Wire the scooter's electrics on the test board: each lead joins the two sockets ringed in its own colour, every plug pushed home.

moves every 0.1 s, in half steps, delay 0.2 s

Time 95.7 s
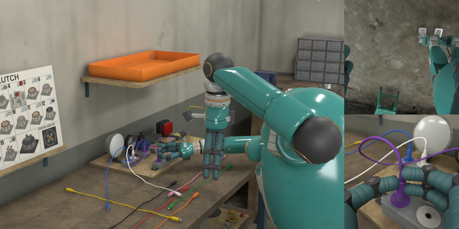C516 R485670721401510493492490599003t500489630i512508630m488509632e618660726 L528609530500600500526500597126t500575645i512426647m488426647e571576475

R502520500t500519486i500486492m500482489
R502524500t500521484i500484490m500481487
R502528500500500498500t500521483m500480486
R502522500
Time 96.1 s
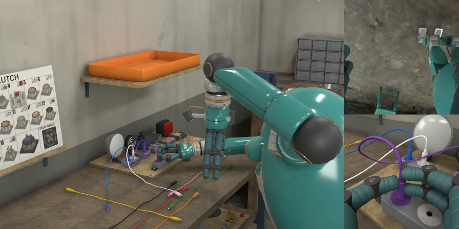C516 R485672721401509493492489599002t500489630i512508630m488509632e618660726 L528609530500600500526500597126t500575645i512426647m488426647e571576475

Rt500521483
hold
hold
R502514500
R502508500
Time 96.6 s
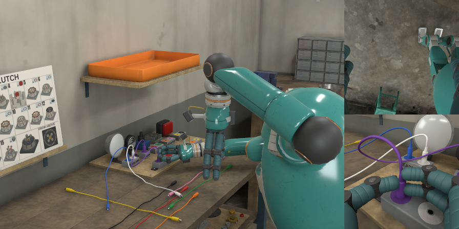C516 R485672721401508493492489599002t500489630i512508630m488509632e618660726 L528609530500600500526500597126t500575645i512426647m488426647e571576475

R502504500
R500500500
R500498500
hold
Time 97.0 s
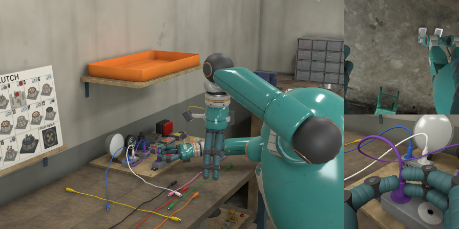C516 R485672721401510493492489599002t500489630i512508630m488509632e618660726 L527609530500600500526500597126t500575645i512426647m488426647e571577475

Rt500519486i500486492m500482489
Rt500516488i500488493m500485490
Rt500516489m500485491
R500500500t500510493i500494496m500491494
R502502500t500498498i500505499m500503497
R504502500t500490500i500512501m500511499
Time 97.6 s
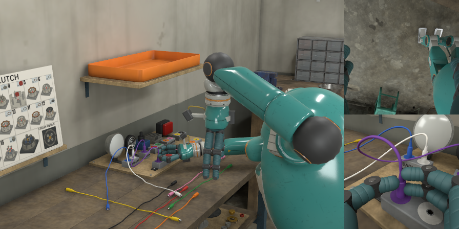C516 R485672721401510493492489599003t500489630i512508630m488509632e618660726 L528609530499600500526500597126t500575645i512426647m488426647e571576475

R508500500t500488501i500513501m500512499
R518494501t500491501
R528488501t500496499i500504500m500504500
R534480502
